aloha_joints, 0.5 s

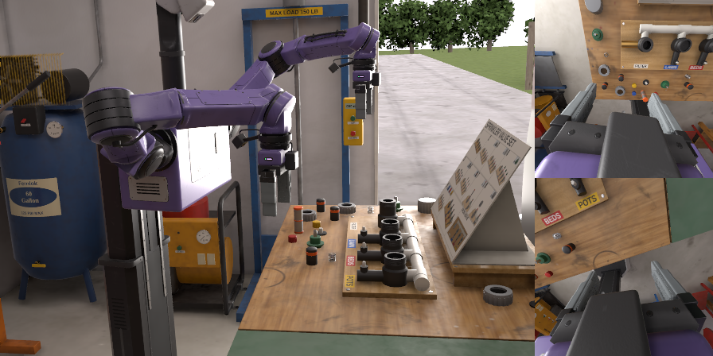R joints 144 62 50 124 -33 -104 85, 402 -242 205, -1 0 -100, 1 -100 0, 94. L joints 153 48 42 90 -14 -118 66, 493 320 328, 0 0 -100, 0 -100 0, 94. Torso joints 751. Base. Camera 786 -1402 553, -32 92 -23, 95 32 -4
[2.663, 0.836, 0.732, 1.569, -0.238, -2.055, 1.158, 1.00, 2.518, 1.078, 0.868, 2.163, -0.572, -1.810, 1.476, 1.00, 0.751, 0.000, 0.000, 0.000]

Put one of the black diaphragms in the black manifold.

[2.664, 0.837, 0.732, 1.571, -0.238, -2.056, 1.159, 1.00, 2.519, 1.079, 0.868, 2.165, -0.573, -1.810, 1.477, 1.00, 0.751, 0.000, 0.000, 0.317]
